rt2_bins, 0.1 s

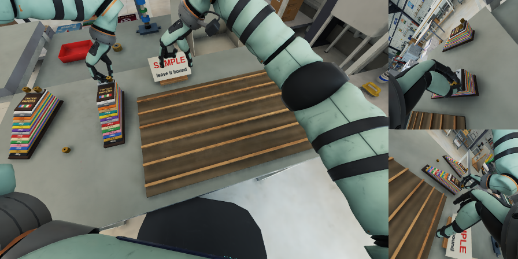R 545 133 152, 0 0 -100, -16 99 0, 50, tips 13 -3 104, 12 82 105, 5 36 62. L 532 385 94, 0 -1 -100, 80 -60 1, 6, tips 13 -31 103, 19 -46 103, 5 -53 105. Base. Head 9 49. Camera 179 13 424, 48 10 -87, 15 -99 -3

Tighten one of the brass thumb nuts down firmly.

0 128 128 128 128 128 128 98 128 128 128 128 128 128 128 128 128 128 128 128 128 128 89 255 127 129 129 128 128 128 128 128 128 128 128 128 128 128
